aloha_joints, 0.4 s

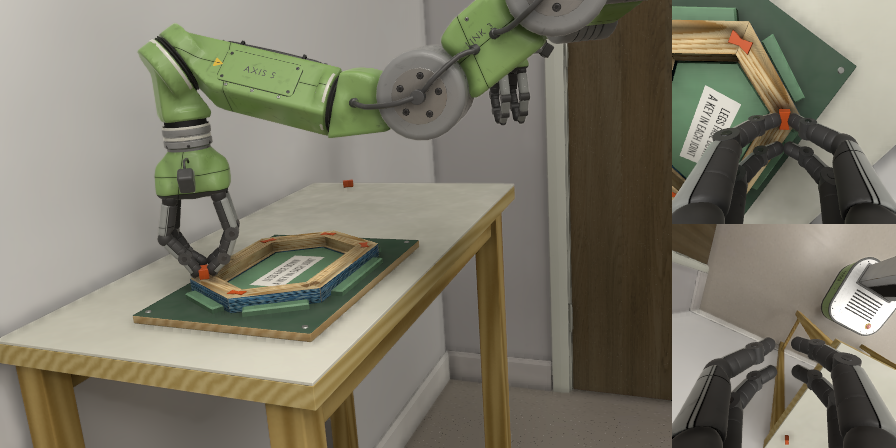R joints 55 -30 89 48 129 136 -44, 301 -510 111, 0 0 -100, -47 88 0, 17, tips 18 -17 147, 18 16 147, -18 16 146, -18 -17 147. L joints 8 -1 44 64 50 -135 -108, 519 258 44, 0 0 -100, 87 49 0, 5, tips 19 11 146, 18 -10 146, -18 -8 145, -18 7 145. Torso joints 784. Base. Camera -62 1024 326, 44 -86 -25, -90 -43 -9
[0.137, -0.013, 0.760, 1.115, 0.881, -2.362, -1.880, 0.04, 0.019, 0.011, 0.146, 0.018, -0.010, 0.146, -0.018, -0.008, 0.145, -0.018, 0.007, 0.145, 0.958, -0.524, 1.548, 0.845, 2.247, 2.379, -0.773, 0.13, 0.018, -0.017, 0.147, 0.018, 0.016, 0.147, -0.018, 0.016, 0.146, -0.018, -0.017, 0.147, 0.784, 0.000, 0.000, 0.000]

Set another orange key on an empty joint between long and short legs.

[0.136, -0.013, 0.758, 1.115, 0.880, -2.360, -1.881, 0.12, 0.019, 0.017, 0.146, 0.018, -0.016, 0.146, -0.018, -0.013, 0.145, -0.018, 0.013, 0.146, 0.958, -0.524, 1.548, 0.844, 2.247, 2.379, -0.773, 0.13, 0.018, -0.017, 0.147, 0.018, 0.016, 0.147, -0.018, 0.017, 0.147, -0.018, -0.017, 0.147, 0.784, 0.000, 0.000, 0.000]
